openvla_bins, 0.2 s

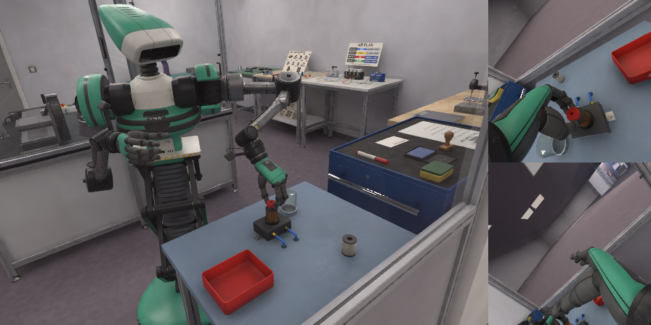R -223 -58 798, 100 -5 2, 4 33 -94, 96, tips 15 -12 123, 21 106 124, 4 106 125, -13 107 122, -28 104 102. L 87 125 941, 5 91 41, -76 -23 61, 21, tips 15 -30 124, 24 -68 126, 6 -63 124, -10 -43 56, -22 -42 50. Base. Camera 611, -7 -91 -41

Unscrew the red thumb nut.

128 128 128 128 128 128 255 128 128 128 128 128 128 128 128 128 128 128 128 128 128 128 127 129 128 123 50 93 15 128 128 128 128 128 128 128 128 128 128 128 128 128 128 128 128 128 128
